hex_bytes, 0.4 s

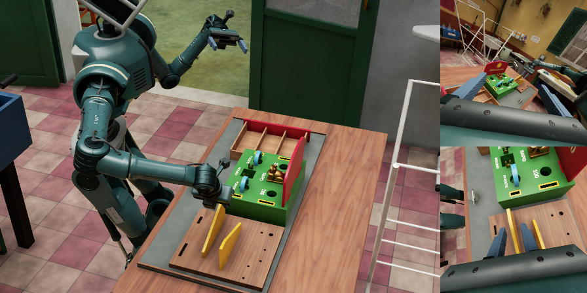R -7 1092 1282, 18 84 51, 94 0 -33, 31. L 33 874 1902, 27 7 -96, -93 -23 -28, 110. Base. Camera 2034, 0 57 82, 100 0 0

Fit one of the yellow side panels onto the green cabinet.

7577BE86D7FD810800B86800800800800800800000800800800
